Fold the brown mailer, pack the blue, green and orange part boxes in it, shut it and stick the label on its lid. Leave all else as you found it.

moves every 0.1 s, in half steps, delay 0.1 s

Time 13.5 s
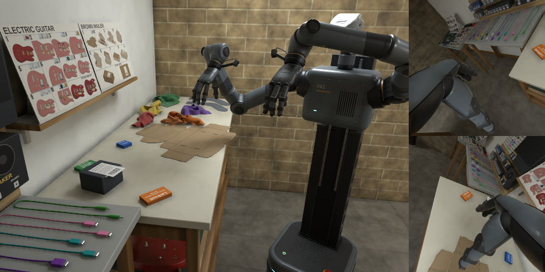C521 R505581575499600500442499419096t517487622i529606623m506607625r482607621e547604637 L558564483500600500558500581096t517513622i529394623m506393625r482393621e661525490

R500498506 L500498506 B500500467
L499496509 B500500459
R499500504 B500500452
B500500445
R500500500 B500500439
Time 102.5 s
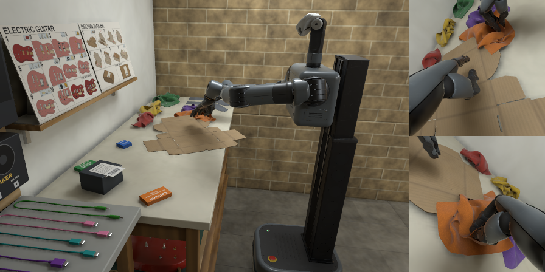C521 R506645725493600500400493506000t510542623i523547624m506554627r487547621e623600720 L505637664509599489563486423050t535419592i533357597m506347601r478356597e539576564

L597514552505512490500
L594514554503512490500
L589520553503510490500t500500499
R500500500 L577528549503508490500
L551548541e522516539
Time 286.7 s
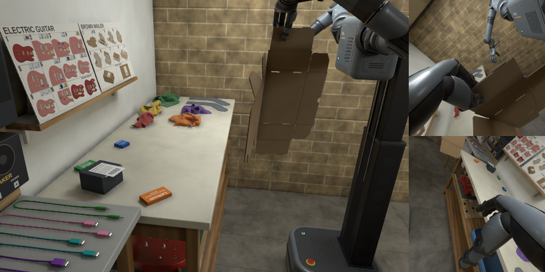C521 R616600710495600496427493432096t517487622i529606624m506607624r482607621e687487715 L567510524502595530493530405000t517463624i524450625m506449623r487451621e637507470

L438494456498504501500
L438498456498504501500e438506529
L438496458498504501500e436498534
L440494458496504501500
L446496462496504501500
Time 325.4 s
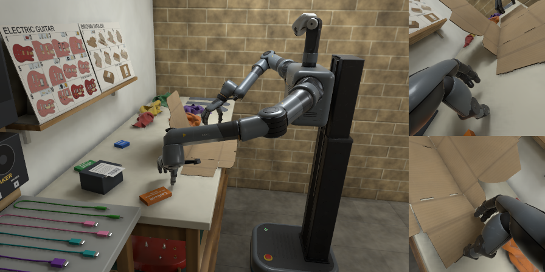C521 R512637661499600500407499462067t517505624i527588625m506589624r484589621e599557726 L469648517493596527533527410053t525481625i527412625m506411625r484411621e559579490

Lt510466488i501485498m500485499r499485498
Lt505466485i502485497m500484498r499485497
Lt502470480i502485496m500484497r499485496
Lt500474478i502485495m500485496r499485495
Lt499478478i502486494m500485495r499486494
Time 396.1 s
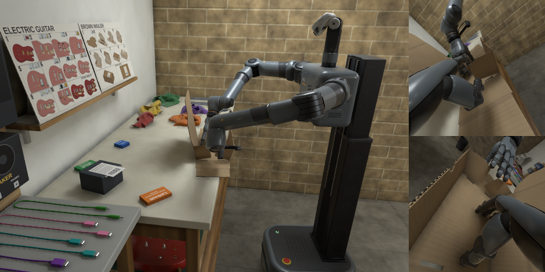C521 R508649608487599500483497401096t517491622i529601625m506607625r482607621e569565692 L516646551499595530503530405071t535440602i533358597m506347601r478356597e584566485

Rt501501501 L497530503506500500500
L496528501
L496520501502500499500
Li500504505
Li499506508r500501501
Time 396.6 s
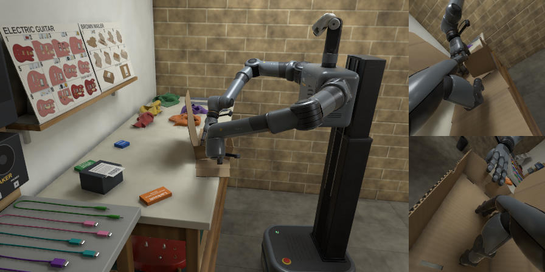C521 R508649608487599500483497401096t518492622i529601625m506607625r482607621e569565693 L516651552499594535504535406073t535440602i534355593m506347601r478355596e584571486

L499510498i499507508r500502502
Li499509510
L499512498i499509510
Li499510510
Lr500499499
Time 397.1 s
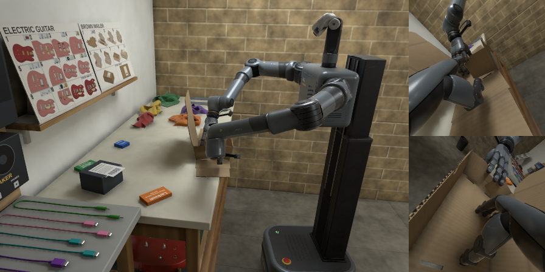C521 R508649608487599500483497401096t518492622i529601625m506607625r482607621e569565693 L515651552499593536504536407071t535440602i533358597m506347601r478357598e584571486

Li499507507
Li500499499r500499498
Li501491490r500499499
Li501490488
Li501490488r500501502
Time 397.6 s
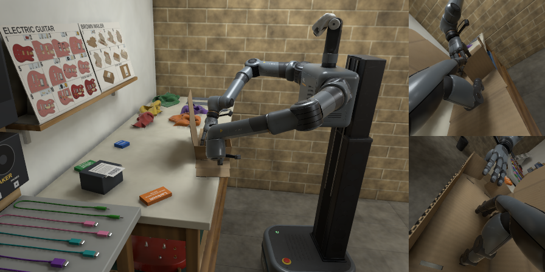C521 R508649608487599500483497401096t518492622i529601625m506607625r482607621e569565693 L516652552499594534503534406070t535440602i533360599m506347601r478355595e584571486

Li500498498r500502503
Li500502503r500503504
Lr500504505
Li500502503r500503503
Lr500499498
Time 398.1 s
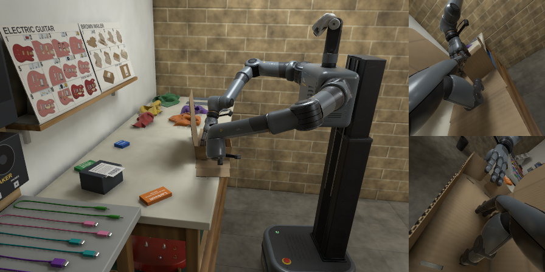C521 R508649608487599500483497401096t518492622i529601625m506607625r482607621e569565693 L516651552499594534503534406072t535440602i533356595m506347601r478356598e584571486

Li500501501r500496494
hold
Lr500499498
Lr500502502
Lr500502503
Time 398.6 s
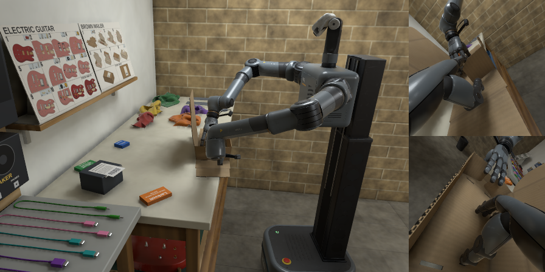C521 R508649608487599500483497401096t518492622i529601625m506607625r482607621e569565693 L516652552499594534503534406071t535440602i533357597m506347601r478354594e584571486

hold
hold
Lr500501501
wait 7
Rt500501500
hold
hold
Rt500501500
hold
hold
hold
hold
hold
Rt500501500
hold
hold
hold
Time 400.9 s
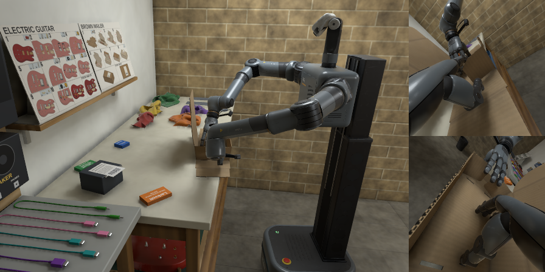C521 R508649608487599500483497401096t517491622i529601625m506607625r482607621e569565693 L516652552499594534503534406071t535440602i533357597m506347601r478356597e584571486

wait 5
L495508504501500497500e499514503
L496512508505502496500e499524504
L497514510505502496500e499524504
Rt501501500 L496514508505502496500e499518504
Lr500501502e496512506
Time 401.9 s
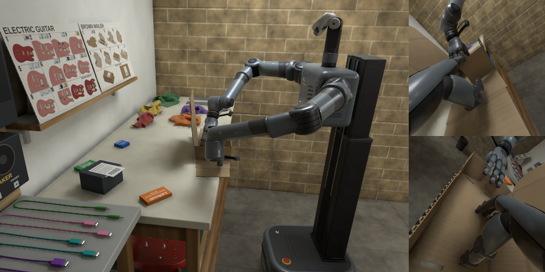C521 R508649608487599500483497401096t517491622i529601625m506607625r482607621e569565693 L516653554501593538502538407072t535440602i533357596m506347601r478356596e583576487

L496510501r500502503
Li500501502r500503505
Li500502503
Lr501505505
L496510499i500504504r500498498
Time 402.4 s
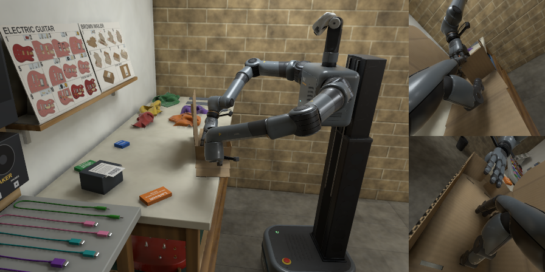C521 R508649608487599500483497401096t518491621i529601625m506607625r482607621e569565692 L516653554501592539502539408072t535440602i533357596m506347601r478358600e584576487

L496494499i500501501r499496494e506496494
L496476495495498498500i500500499r499495494e514496486
L498462482493498498500r499496494e523490481
L501458468491496499500r500496494e526480478
L501462455489494500500r500498497e531464474
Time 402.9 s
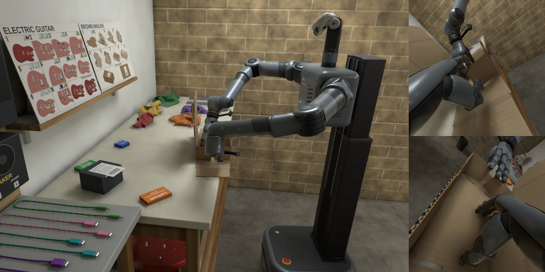C521 R508649608487599500483497401096t518491621i529601625m506607625r482607621e569565692 L517645550501594535504535406071t535440602i533358597m506347601r478355596e588574483

L503466448488492502500r500498497
L502464446486492503500
L501466449487494500500
L499482468491496499500
Rt500501501
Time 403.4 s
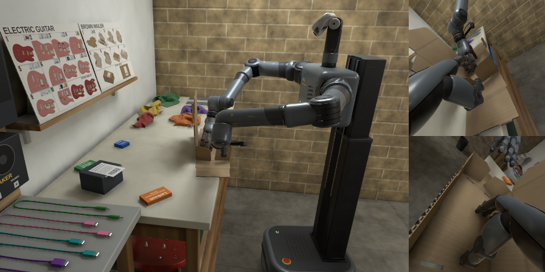C521 R508649608487599500483497401096t518491621i529601625m506607625r482607621e569565693 L518636537498597524510524403071t535440602i533358596m506347601r478355597e596564478

hold
hold
hold
L496502499t499506506i499506507m500509508r501505505
Lt486546521i495545527m500559523r505554524
Lt484559521i495541526m500548521r505546523
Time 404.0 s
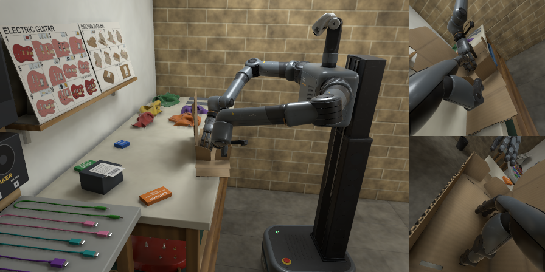C521 R508649608487599500483498401096t518492622i529601625m506607625r482607621e569565692 L518636537498597524510524403070t534443606i533361601m506353607r479359602e596564478

Lt486557513i497529517m500533510r503531512
Lt492536501i500503504m500501501r500497500
Li500500502
Lt498509497
Li500499500
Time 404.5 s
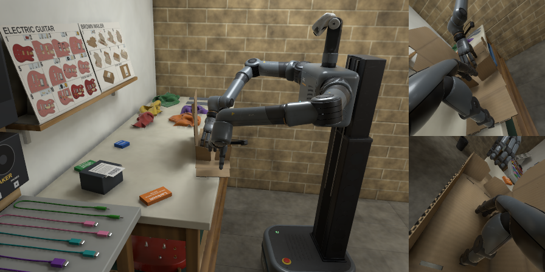C521 R508649608487599500483498401096t518492622i529601625m506607625r482607621e569565692 L518636537498597524510524403096t518509623i529395624m506393625r482394621e596564478

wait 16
Rt499500500
hold
hold
hold
hold
Rt500501500
hold
hold
hold
hold
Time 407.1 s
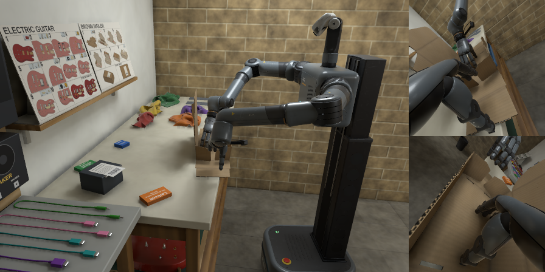C521 R508649608487599500483497401096t517491622i529601625m506607625r482607621e569565693 L518636537498597524510524403096t517513621i529394623m506393625r482393621e596564478

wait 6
Rt500501500
hold
hold
hold
hold
hold
Rt500501500
hold
hold
hold
hold
L481528524494512500500
L470548547487520498500
L475540556489514498500
L487518553496506499500
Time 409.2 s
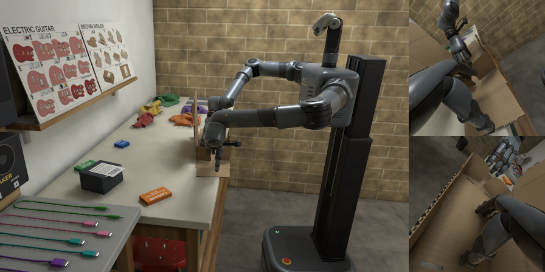C521 R508649608487599499483497401096t518492622i529601625m506607625r482607621e569565693 L515643545500598518500518402096t517513621i529394623m506393625r482393621e587569483

L497508552e483498512
L498506543
L496498495500498500500
L499492445500496500500
L508486433496486499500
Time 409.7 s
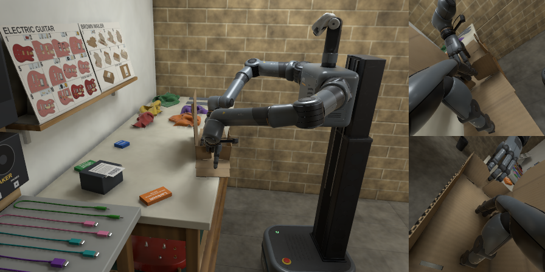C521 R508649608487599500483497401096t518492622i529601625m506607625r482607621e569565692 L515642547500599517501517401096t517513621i529394623m506393625r482393621e587568483

L516482445491474499500
L521478458489470498500
L518480468490472497500
L508490482495484498500
hold
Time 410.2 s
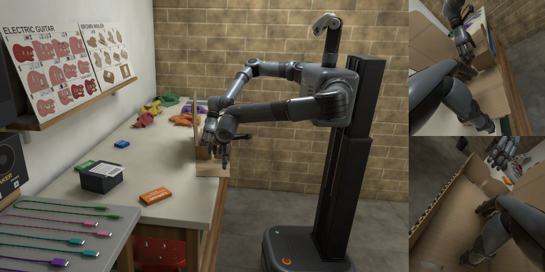C521 R508649608487599500483497401096t517492622i529601625m506607625r482607621e569565692 L520637536498600509523509403096t517513621i529394623m506393625r482393621e599559476

L496504499
L496502499500500500500
L496502499
Rt501500500
hold
hold
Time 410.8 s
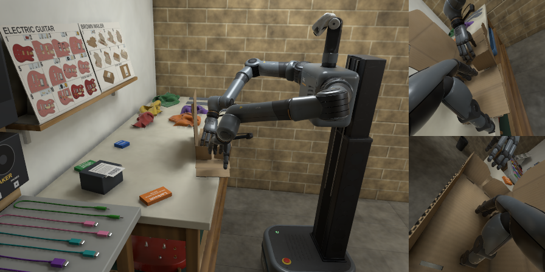C521 R508649608487599500483497401096t518492622i529601625m506607625r482607621e569565693 L520637536498600509523509403096t517513621i529394623m506393625r482393621e599559476

hold
hold
hold
hold
hold
hold
hold
hold
hold
hold
hold
hold
hold
hold
Rt500500501
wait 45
L505510485510498503500t500491502i500502501m500502500r500503500
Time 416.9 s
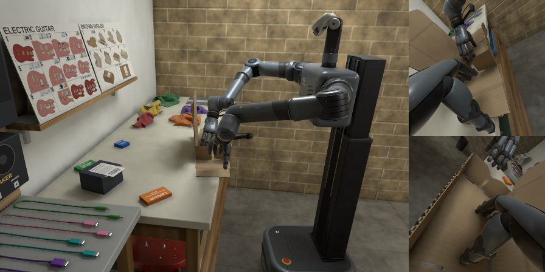C521 R508649608487599500483497401095t518492623i529601625m506607625r482607621e569565693 L520637536498600509523509403096t517513621i529394623m506393625r482393621e599559476

L515518471521496505500t500485502i499507501m500508500r501508500
L521522465525496506500t500482502i499511501m500512500r501513500
L519520465525496506500t500486501i499512501m500512500r501512500
L518520466524496506500t500488500i499512500m500512500r501512500
L518522466524496506500t500494500i499512500m500512500r501512500
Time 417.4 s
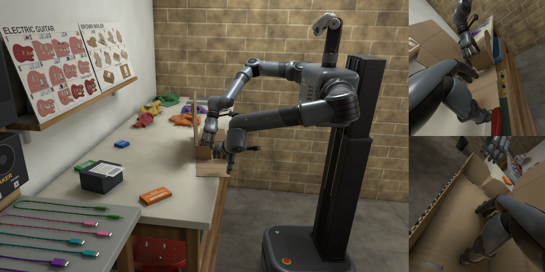C521 R508649608487599499483497401095t518492623i529601625m506607625r482607621e569565693 L526641529491596528526529408071t517494624i528406625m506405625r483407621e608561473

L518522468525496506500t500495500i499510500m500512500r501511500
L518522468525496506500t500493500i500499500m500501500r500503500e531540491
L518522468524496506500t501482498i500504500m500501500r500501500e545564490
L520522467525496506500t500500499i500501500m500501500r500501500e547572494
L519524465525496506500t500490498i499511499m500508499e542568500
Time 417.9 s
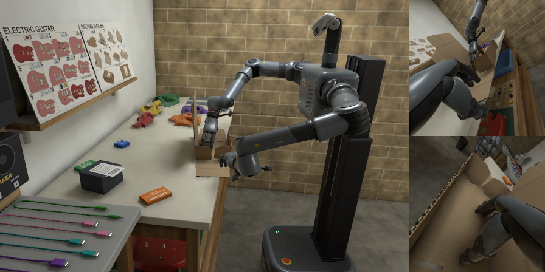C521 R508649608487599500483497401095t518492623i529601625m506607625r482607621e569565692 L532645521483586548526551418047t518479623i527416625m506415625r484417621e618574470

L517528471524498506500t499509501i500502500m500503500r500502500e532570506
L509536478524498506500m500501500e522576513
L501548485524498506500e506586523
L494556489524500508500t500504500e496596536
L492560494524500508500e487598547
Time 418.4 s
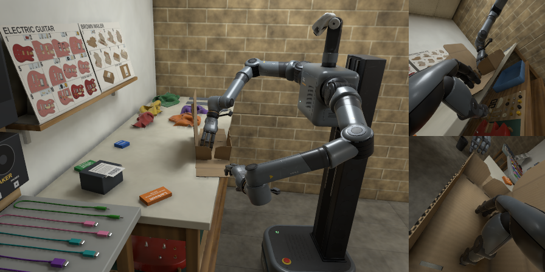C521 R508649608487599500483497401095t517492623i529601625m506607625r482607621e569565693 L535654514476571566523571433050t517486624i527420625m506419624r484419621e622596476

L490562497524500506500e475592556
L491560503522500507500e468580560
L492540531514500503500e489558546
L491512558e519540529
L489492565e531532521
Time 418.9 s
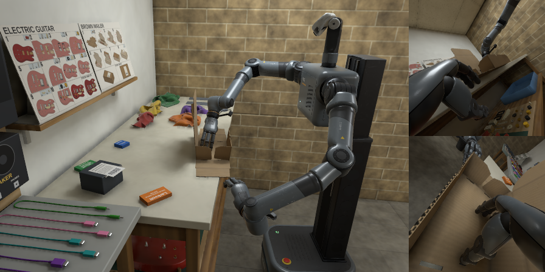C521 R508649608487599499483497401095t518492623i529601625m506607625r482607621e569565693 L534666519472555579519583448052t517487624i527420625m506419624r484419621e620616489

L487480558e530526519
L480462545497500499500
L474448535495500498500
L474446535490502497500
L479448542488504496500
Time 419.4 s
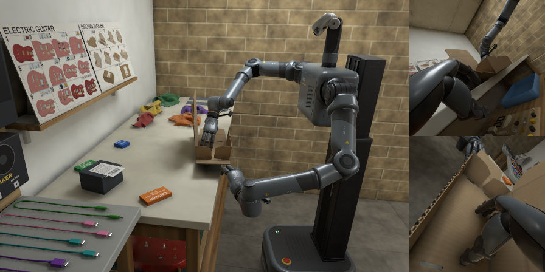C521 R508649608487599499483497401095t517492623i529601625m506607625r482607621e569565692 L530657532473558577519581445052t517487624i527420625m506419624r484419621e624617489

L485446546487504494500
L491446546488504496500
L496450548493504498500e500476481
L495456553502504499500e497488491
L494462555509504501500e492504503
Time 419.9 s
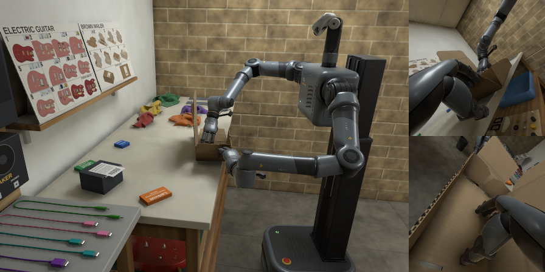C521 R508649608487599499483497401095t517492623i529601625m506607625r482607621e569565693 L528642545478566572519575437051t517487624i527420625m506420624r484419621e624611484

L494472549510502503500e494508508
L496496501498500501500i500498500
L497520450486498497500
L495532427481498494500i500498500
L486530426480500492500
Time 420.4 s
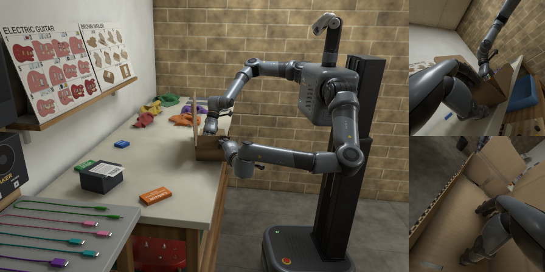C521 R508649608487599500483497401095t517492623i529601625m506607625r482607621e569565692 L528640545479568570519573435052t517487624i527419625m506419624r484419621e624609482

L456520443483510493500e446480496
L434508464488518496500e411486513
L451502482493512498500
L481502494496504499500
L496504499
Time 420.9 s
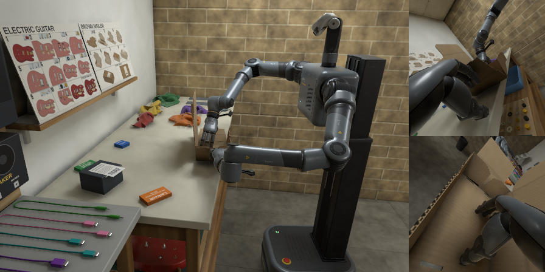C521 R508649608487599499483497401095t518492623i529601625m506607625r482607621e569565693 L519643533487576563516565425052t517487624i527419625m506419624r484419621e611606484

hold
hold
hold
hold
hold
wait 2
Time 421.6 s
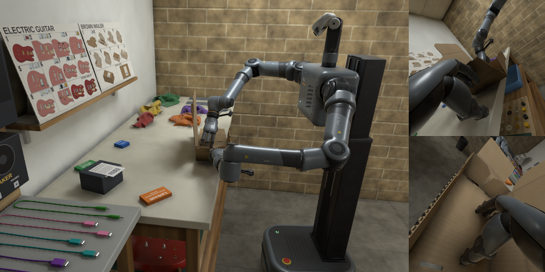C521 R508649608487599499483497401096t517492623i529601625m506607625r482607621e569565693 L519643533487577563516564425052t517487624i527419625m506419624r484419621e611606484

hold
hold
hold
hold
hold
hold
hold
hold
hold
hold
hold
hold
hold
hold
hold
Ri498490502
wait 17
Ri498490502
Ri498490502
Ri498490502
Ri498490502 L495502517504502501500
Ri498490502 L495502546511506500500
Ri498490502 L495496563520506501500m500500501
Rt501500500 L494484566527502505500
Ri498490502 L495476563529502504500e498528524
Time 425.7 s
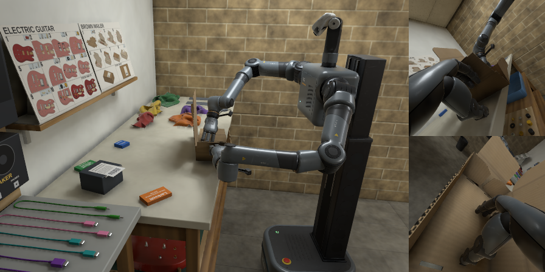C521 R508649608487599499483497401096t518492623i529601625m506607625r482607621e569565693 L519641546487567573512575434052t517487624i527419625m506419625r484419621e609612489

Ri498490502 L495474563527502503500e495524523
Ri498490502 L494474566518502504500m500499500e493520522
Ri498490502 L495476568507506502500i500499500m500499499e487510517
Ri498490502 L494482561493508498500m500500499e479494506
Ri498490502 L493492551480508497500
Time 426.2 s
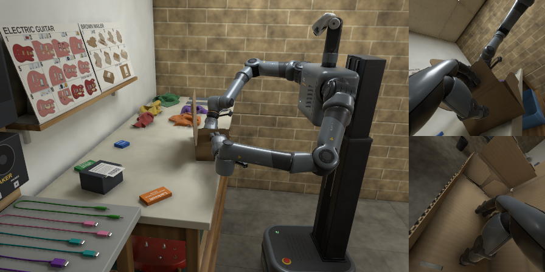C521 R508649608487599499483497401096t518492623i529601625m506607625r482607621e569565693 L519633563489558581507582443050t517487624i526422624m506419625r484419621e606615493

Ri498490502 L493500541471508496500i500496500
L496504529467506497500
Ri498490502 L494508519465504498500i500497500
L495508515464502496500i500498500
L495506510473502497500
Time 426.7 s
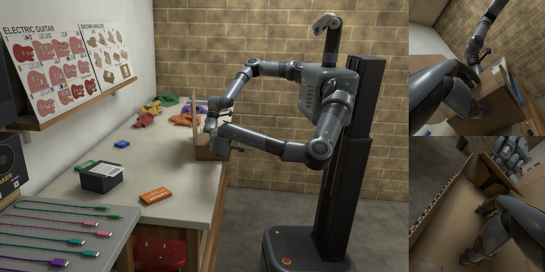C521 R508649608487599499483497401096t518492623i528600625m506607625r482607621e569565692 L518634570496580560506561421052t517487624i527418625m506420624r484419621e599606490

L496504506487502498500i500501500m500499501
Ri498490502
Ri498490502
Ri498490502 Lm500498501
Ri498490502
Ri498490502
Rt500500499i498490502
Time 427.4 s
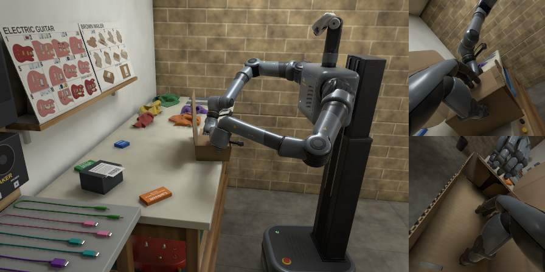C521 R508649608487599499483497401096t518492623i529601625m506607625r482607621e569565692 L518634570496583556505556417052t517487624i527419625m506419625r484419621e598604489

Ri498490502
Ri498490502 Lm500499500
Rt500502501i498490502
Ri498490502
Rt500502501i498490502
Ri498490502
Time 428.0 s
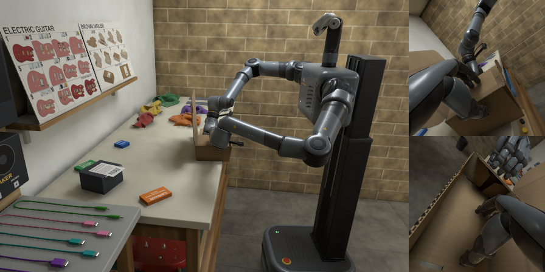C521 R508649608487599500483497401096t518491622i529601625m506607625r482607621e569565692 L518634570496583556505556417052t517487624i527419625m506419625r484419621e598604489

Ri498490502
Ri498490502
Ri498490502
Ri498490502
Ri498490502
Ri498490502
Ri498490502
Ri498490502
Ri498490502
Ri498490502
Ri498490502
Ri498490502
Ri498490502
Ri498490502
Ri498490502
Ri498490502
Ri498490502
Ri498490502
Ri498490502
Ri498490502
Ri498490502
Ri498490502
Ri498490502 Lm500500501
Ri498490502
Ri498490502
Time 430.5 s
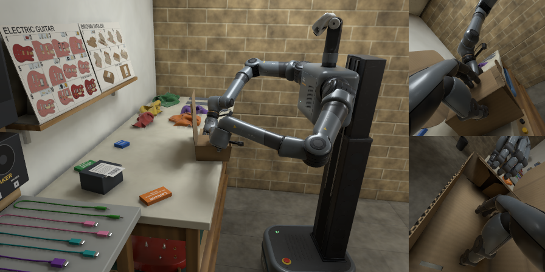C521 R508649608487599500483497401096t518492622i529601625m506607625r482607621e569565692 L518634570496583556505556417052t517487624i527419625m506419625r484419621e598604489

Ri498490502
Ri498490502 Lm500500499
Ri498490502
Ri498490502
Ri498490502
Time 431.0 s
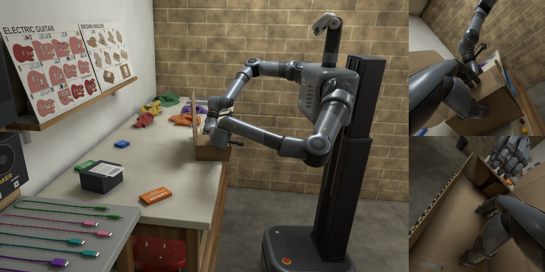C521 R508649608487599500483497401096t518492622i529601625m506607625r482607621e569565692 L518634571496583556505556417052t517487624i527419625m506419624r484419621e598604489

Ri498490502
Ri498490502 L495508504489500500500m500500501
Ri498490502 L494514508476500498500e482470492
Ri498490502 L494516508469500496500
Ri498490502 L494516508467500497500
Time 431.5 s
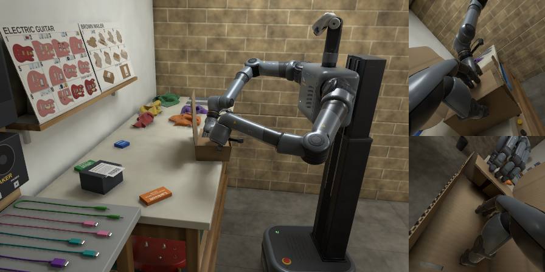C521 R508649608487599500483497401096t518492622i529601625m506607625r482607621e569565692 L518636571497590543506543410052t517487624i527419625m506419625r484419621e595599488

Ri498490502 L496516506467500497500
Ri498490502 L497518503467500497500
Ri498490502 L496522499467500497500
Ri498490502 L495526498467500497500
Ri498490502 L495528493471498497500
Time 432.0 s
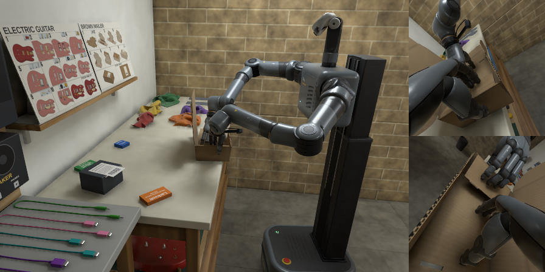C521 R508649608487599500483497401096t518492622i529601625m506607625r482607621e569565692 L518641571499599513506513401052t517487624i527419625m506418625r484419621e588593489

Ri498490502 L496532489478498499500
Ri498490502 L495534487485500499500
Ri498490502 L494536489489500498500
Ri498490502 L495526493
Ri498490502
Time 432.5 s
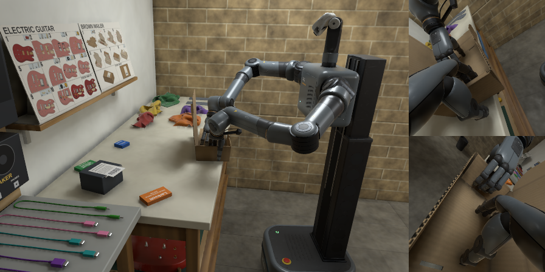C521 R508649608487599500483497401096t518492622i529601625m506607625r482607621e569565692 L518648568500600500507500400053t517487624i527419625m506418625r484418621e587593490

Ri498490502 L496506499m500502500
Ri498490502
Ri498490502 L496504499
Ri498490502
Ri498490502
Ri498490502 Lm500502499
Ri498490502 Lr500501500
Ri498490502
Ri498490502
Ri498490502
Ri498490502 Lm500502500
Ri498490502
Ri498490502 Lr500502501
Ri498490502
Ri498490502
Ri498490502 Lm500502500r500501500
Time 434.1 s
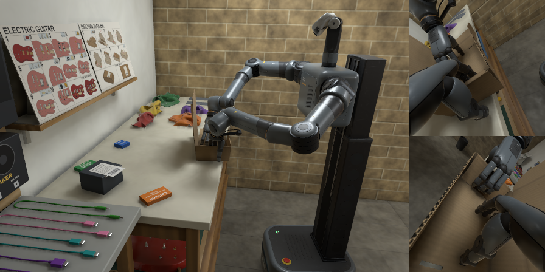C521 R508649608487599500483497401096t518492622i529601625m506607625r482607621e569565692 L518648568500600500507500400052t517487624i527419625m506419625r484419622e587593490

Ri498490502
Ri498490502
Ri498490502
Ri498490502 Lr500501499
Ri498490502
Ri498490502
Ri498490502
Ri498490502
Ri498490502
Ri498490502 Lr500501500
Ri498490502 Lr500501500
Ri498490502 Lr500500501
Ri498490502 Lr500500501
Ri498490502 Lr500501500
Ri498490502 Lr500500499
Ri498490502
Ri498490502
Ri498490502 Lm500501500
Ri498490502
Ri498490502
Ri498490502
Ri498490502
Ri498490502
Ri498490502 Lt500498500i500503500m500499500r500503500
Ri498490502 Lt503482500i499508501r501509501
Ri498490502 Lt504477499i499513499r500503500
Ri498490502 Lt506467492i500499500m500507500r500499500
Ri498490502 Lt506467486i500501499m500507502r500503500
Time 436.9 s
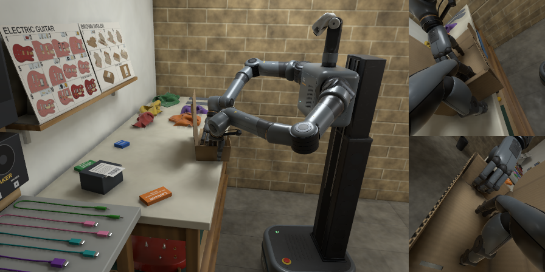C521 R508649608487599500483497401096t518492622i529601625m506607625r482607621e569565692 L518648568500600500507500400032t520470623i526426625m506418625r485423621e587593490

Ri498490502 Lt506469483i499507501m500514496r501508501
Ri498490502 Lt506470481i499509501m500514496r501514497
Ri498490502 Lt505470480
Ri498490502 Lm500512497
Ri498490502 Lm500509498r501509498
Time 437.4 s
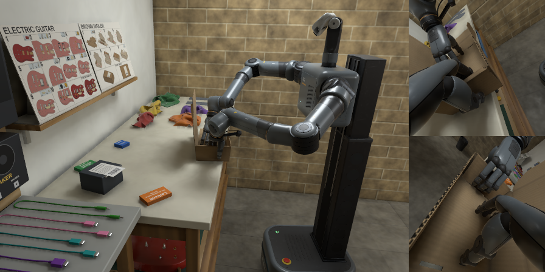C521 R508649608487599500483497401096t517491622i528600625m506607625r482607621e569565693 L518649567500600500507500400014t522457619i526427626m506427624r485426620e587593490

Ri498491502 L497498510500500500500
R501530510i498491502 Lm500505499
R501530510i498492501
Ri498492501
Ri499492501
